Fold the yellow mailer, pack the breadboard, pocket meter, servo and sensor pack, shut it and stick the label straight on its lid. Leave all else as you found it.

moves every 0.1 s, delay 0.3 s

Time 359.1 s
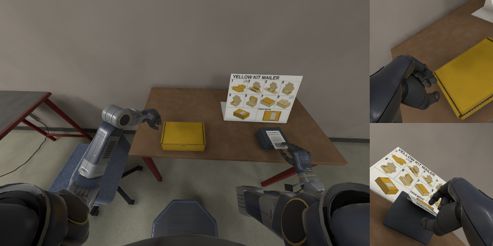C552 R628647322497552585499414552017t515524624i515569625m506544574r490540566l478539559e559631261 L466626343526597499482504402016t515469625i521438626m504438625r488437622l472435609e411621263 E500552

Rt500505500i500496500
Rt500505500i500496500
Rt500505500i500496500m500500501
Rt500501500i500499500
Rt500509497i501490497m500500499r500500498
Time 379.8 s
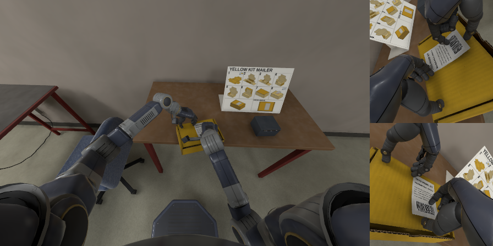C552 R528642339512597520505479598017t515524625i515569625m507544574r490540566l479539560e552634242 L504644357500600500405501470053t516486624i521417625m504420625r488416622l472414610e425603297 E500552

R499498492
R499496491
R499495492
R500496495
hold
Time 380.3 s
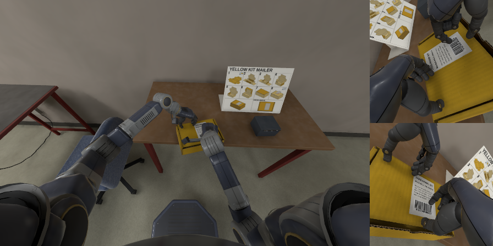C552 R528642337512597520505479598017t515524625i515569625m507544574r490540566l479539560e553634241 L504644357500600500405501470053t516486624i521417625m504420625r488416622l472414610e425603297 E500552

hold
hold
R500499485507498501500t500505499i500497499
R501497471513496502500t501513497i501489497m500500498r500501498l500500498
R501496465516496503500t500506500i500496500m500500501r500501500l501500500
R500499468516496503500r500500501
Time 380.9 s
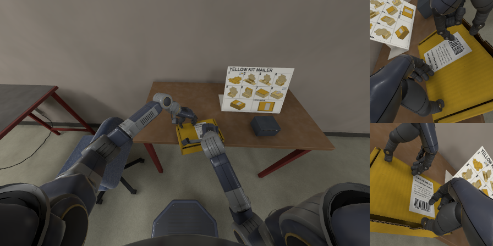C552 R528640336512597520505480598017t515524625i515569625m507544574r490540566l479539560e553634240 L504644357500600500405501470053t516486624i521417625m504420625r488416622l472414610e425603297 E500552

R495509475516495503500t499499501i499501501l500500501
R490518482516495503500t500503500i500497500
R487526486516495503500e513481471
R485529489515495503500i500497500e514488487
R487522495510496502500i500497500e510497500
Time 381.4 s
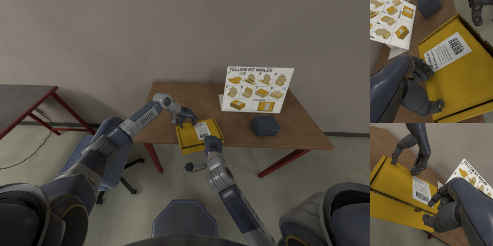C552 R527640322505588546500454589007t515532624i515564625m507544574r490540566l479539560e566626210 L504644358500600500405501470053t516486624i521417625m504420625r488416622l472414610e425604298 E500552

R493512504505498501500t500503499i500497499m500500499 L499505499
R497507510t501514495i502487495m500500497r500500498l500500498 L498499499
R497505510t500501500i500499500m499500500r499500500l501500500 L499492500501500501500e497494503
R498502506t501509497i502492497m500500499r500500498l501500499 L501490507507500502500t499503500i500498500m500496500r500499500l500499500e497493504
R500500501t502518492i503482492m500500497r500500497l500500497 L503493514513501503500
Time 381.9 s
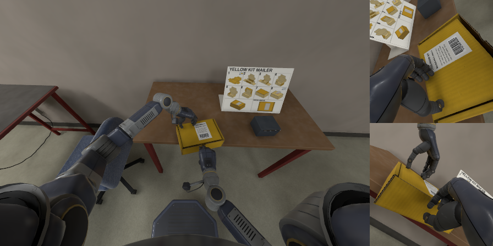C552 R521651319498577564496436577001t515535624i516559625m507544574r490540566l479539560e571621204 L504644358500600500405500470053t516486624i521417625m504420625r488416622l472414610e425604298 E500552

Rt499494502i499505502m500500501r500500501l500500501 L505497517516501504500t499511500i500490500m500490500r500490500l501494498
Rt500501500i498500500m500500501r500500501l500500501 L506498518518501504500t500503500i500497500m500498500r500497500l501498499
Rt499493502i496505502m500500503r500500502l500500502 L505500518518502504500t500509500i500492500m500492500r500491500l500492497
L504503516517502504500t500513500i500490501m500487500r500489500l499488495
L503513510512501503500
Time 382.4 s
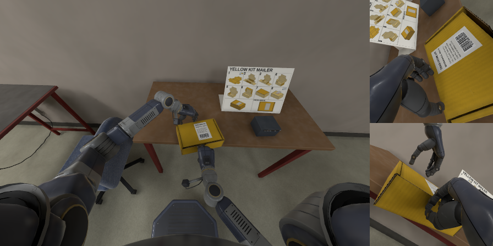C552 R520653321498577564496436576000t516542622i519553623m506544572r490540564l479539557e570623206 L505641363496599516404501471065t515493624i521413626m504413625r488413622l472412609e425601298 E500552

Ri499503501 L502522503i500494499r500493499
R500500500 L502519497502500500500
R499500501 L502509492
R499500501 L501502493
Ri500502500
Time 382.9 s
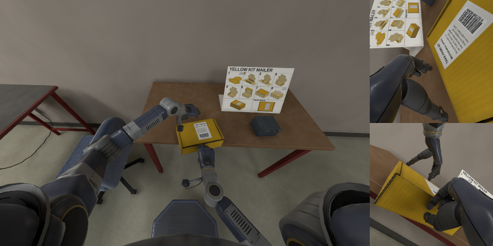C552 R520653321498577564496436577000t515536624i516557625m506544574r490540566l478539559e570623206 L506646371491592539404502473094t515508624i521401626m504398626r488399622l472398604e426604297 E500552

hold
Li501496499
Li501495499
R497500503500501500500i499503501 L499500503500501500500
R494500507500503500500 L499500508500503500500i500497499e501492507
R492499512500504500500 L499499512500504500500
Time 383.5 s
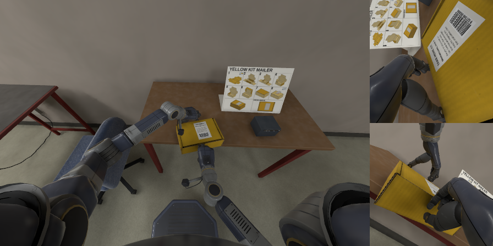C552 R520653322498577564496436576000t515535624i516558625m506544575r490540566l478539559e570623206 L507648369491591540404502473095t515508624i521400626m504398625r487397621l472398604e426606295 E500552

R490499514500505500500 L499499515500505500500
R488499516500506500500 L499500517500506500500i501498499
R488500517500506500500 L499500518500507500500
R488500518500507500500 L498499519500507500500t501500500
R488500518500507500500 L498499519500506500500
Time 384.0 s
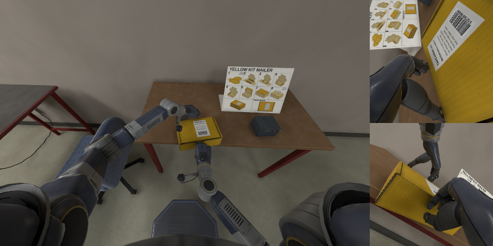C552 R517653326501577564500436577000t515535624i516558625m506544575r490540566l478539559e566627212 L507649375493591540402502479096t514508624i521397625m504398625r487397621l472398604e428603298 E500552

R488500517500506500500 L499500517501506500500
R489499516500505500500 L499500515501506500500i501496498
R491499513500504500500 L499500513500505500500i501496498
R493500510500504500500i499504501 L499500510500504500500i501495497
R495500506 L500499505i502494497
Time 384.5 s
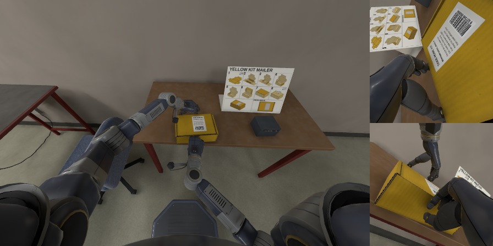C552 R511653336509577564510436576000t515535624i516558625m506544575r490540566l478539559e560632227 L506649385498591540400502491095t515508624i521399626m504398625r487397621l472398604e434598303 E500552

Li502493497
Li502493496
Li501492496
Li501492496
L500500496i501493496
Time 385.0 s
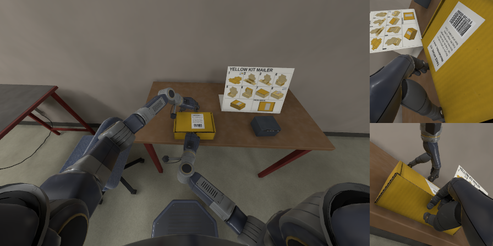C552 R507653341513577563514436575001t515535624i516559626m506544575r490540566l478539559e557634235 L506648390501592540400503496096t515508624i521397625m504398625r487397621l472398604e440595306 E500552

L500500495t501501500i501494497
L500500494i502494497
L500499494i502494497
L500499494
L501500494t503501500i502495497
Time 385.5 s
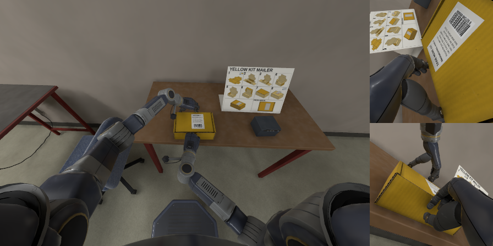C552 R507653341513577563514436575001t515535624i516558626m506544575r490540566l478539559e557634235 L506649389501591541400503496096t514509624i521394624m504398625r487397621l472398604e439595305 E500552

L501500495i502495497
Li502495497
Lt503499500i502495498l500499500
Lt502494502i501502501m500501500l501500500
Lt501490502i500506502m500503500l500501500
